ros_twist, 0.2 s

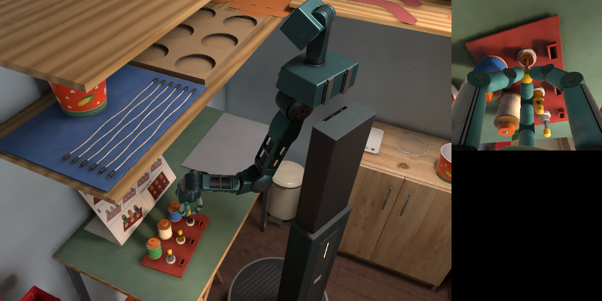R 277 326 966, 0 0 -100, -96 27 0, 10, tips 0 -13 151, 11 6 151, -12 7 151. Base. Camera -610 916 2223, 56 -50 -66, -66 -75 1

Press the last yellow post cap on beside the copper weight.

twist: {linear: {x: 0.003, y: 0.000, z: -0.026}, angular: {x: 0.00, y: 0.00, z: 0.00}}
gripper: {position: 0.000}
thumb: {thumb_x: 0.000, thumb_y: 0.000, thumb_z: 0.000}
index: {index_x: 0.000, index_y: 0.000, index_z: 0.000}
middle: {middle_x: 0.000, middle_y: 0.000, middle_z: 0.000}
cmd_vel: {linear: {x: 0.000, y: 0.000}, angular: {z: 0.00}}
